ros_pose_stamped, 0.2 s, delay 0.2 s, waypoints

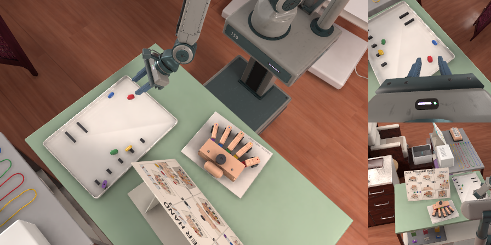R 601 -141 927, 60 -35 -72, -50 -86 0, 43. Base. Camera 929 329 1904, -33 -24 -91, -71 70 7
pose: {position: {x: 0.6006, y: -0.1410, z: 0.9269}, orientation: {x: 0.895, y: -0.241, z: 0.363, w: 0.098}}
gripper: {position: 0.0427}
base: {forward: 0.0000, left: 0.0000, turn_left: 0.000}

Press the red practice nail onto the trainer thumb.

pose: {position: {x: 0.6165, y: -0.1495, z: 0.9030}, orientation: {x: 0.895, y: -0.241, z: 0.363, w: 0.098}}
gripper: {position: 0.0323}
base: {forward: -0.0006, left: 0.0000, turn_left: 0.000}
